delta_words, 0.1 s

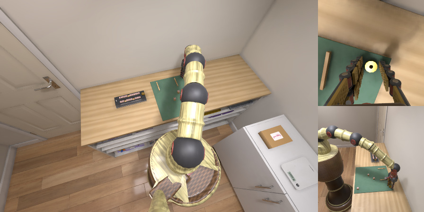R 244 984 881, 0 100 0, 81 0 59, 36. Base. Camera 1016, 0 88 48, 100 0 0

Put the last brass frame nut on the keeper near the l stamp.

R down 1 tipaway 0 close 14 B500500500
